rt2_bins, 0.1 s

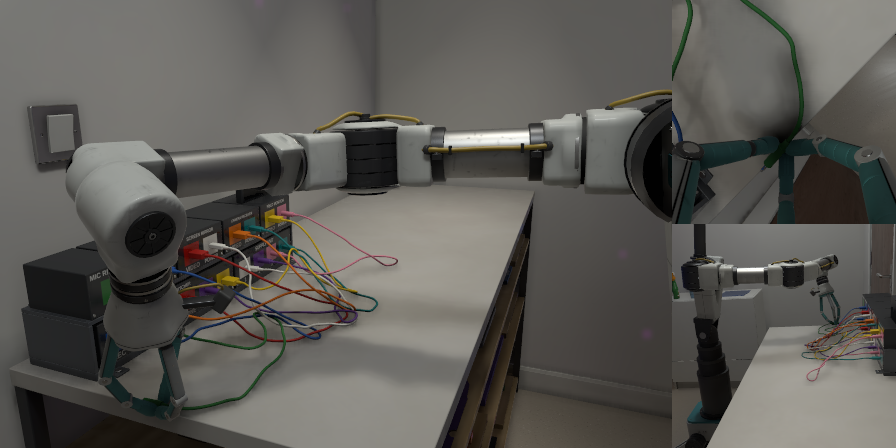R 632 83 9, 25 -29 -92, -12 94 -33, 4, tips 0 -12 198, 5 5 197, -4 5 198. Base. Camera 199 548 393, 37 -89 -25, -93 -38 -1

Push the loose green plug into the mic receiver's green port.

0 129 125 136 130 127 128 255 128 126 129 130 129 130 126 129 129 128 128 128
